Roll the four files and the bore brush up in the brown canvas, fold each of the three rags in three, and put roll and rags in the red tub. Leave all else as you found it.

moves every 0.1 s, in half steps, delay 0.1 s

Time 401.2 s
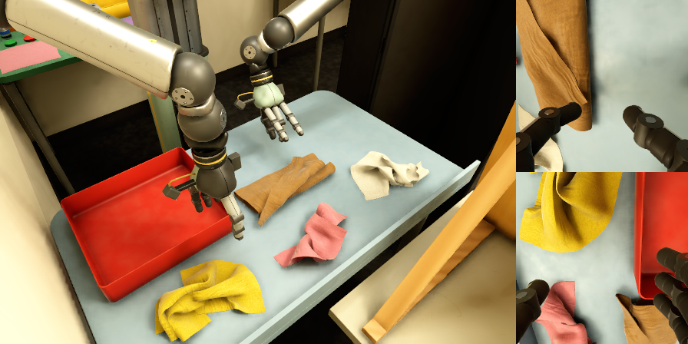C544 R481639365506600493439509579095t500443645i523555647m500555647r477555647e412534380 L513655448527586457462550578037t500528645i523397629m500474647r477397629e567563507

L521508497489504481500
L517506497492502487500
L508504498496500492500
hold
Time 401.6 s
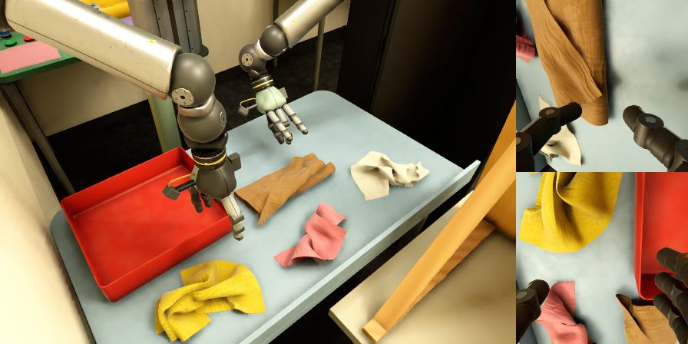C544 R481639365506600493439509579095t500443645i523555647m500555647r477555647e412534380 L517656447536579451470560574036t500528645i523397629m500474647r477397629e565557495

hold
hold
L504504501498500499500
L509512497497500498500t500496499i500501501m500506499r500501501
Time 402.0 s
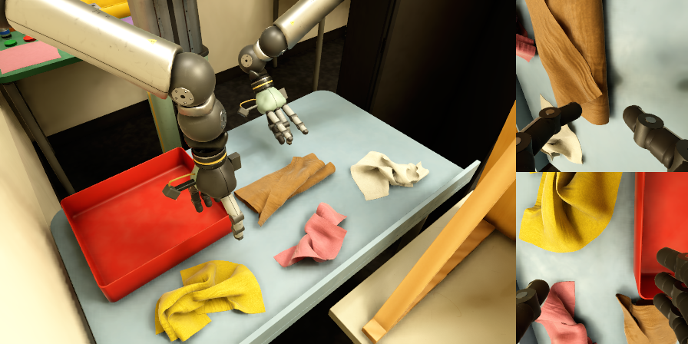C544 R481639365506600493439509579095t500443645i523555647m500555647r477555647e412534380 L517657447537579451470560574036t500528645i523397629m500474647r477397629e565558494

L514518493495500497500t500498500i500501500m500501500r500501500
L518524491493500496500m500502500
L518524491493500496500t500495499i500501501m500507498r500501501
L518518488495500497500t500499500i500497498m500501500r500497498
